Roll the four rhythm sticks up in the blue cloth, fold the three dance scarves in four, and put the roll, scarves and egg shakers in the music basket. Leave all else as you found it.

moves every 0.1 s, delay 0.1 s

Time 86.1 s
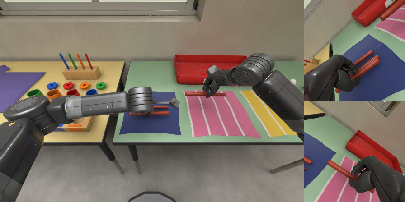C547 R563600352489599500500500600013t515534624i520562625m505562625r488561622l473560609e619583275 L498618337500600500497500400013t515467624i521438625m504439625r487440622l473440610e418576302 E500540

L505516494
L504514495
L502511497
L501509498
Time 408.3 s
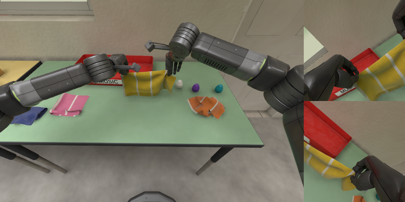C547 R521587372502600503501497600000t516544622i521558625m504557624r487554622l472556609e586552304 L470587374506591542498542409000t516456623i522445626m504446624r487451621l472448609e397563293 E500540

R497500499499500486500
R498502499499500486500
R498501500500501486500
R498502499500500487500
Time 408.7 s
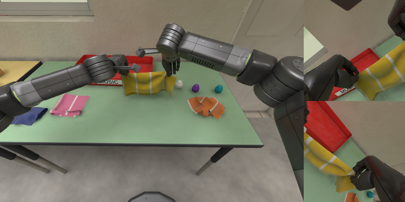C547 R521588373522598501500499600000t516544622i521558625m504557624r487554622l472556609e578548306 L470587374506591541498542409000t516456623i522445626m504446624r487451621l472448609e397563293 E500540

R498501499500500488500
R499501499499500490500
R499500499499500493500
R500501499500500496500
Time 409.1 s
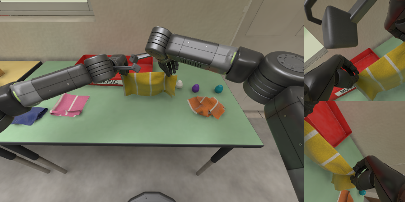C547 R521589373538593501500499600000t516544622i521558625m504557624r487554622l472556609e571546308 L470587374506591541498542409000t516456623i522445626m504446624r487451621l472448609e397563293 E500540

hold
hold
hold
hold
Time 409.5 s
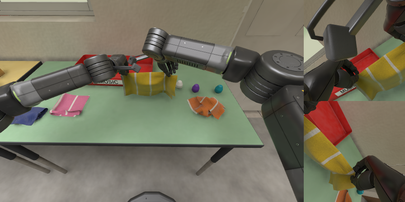C547 R521589373541591501500499600000t516544622i521558625m504557624r487554622l472556609e570546308 L470587374506591542498542409000t516456623i522445626m504446624r487451621l472448609e397563293 E500540

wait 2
R500504496 L500504496
R500509493 L500509493
R500513490 L500514489
R500514489 L501515488
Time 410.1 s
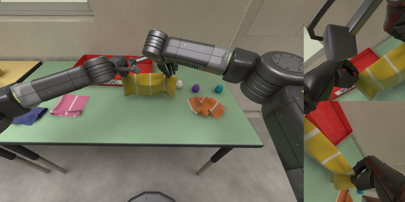C547 R520590372541591501500499600000t516544622i521558625m504557624r487554622l472556609e570547308 L470589373506591541498542409000t516456623i522445626m504446624r487451621l472448609e397564293 E500540

R500516486e507504499 L501516485
R501517484 L500517484
R501517483 L499517483
R500516482 L500516482
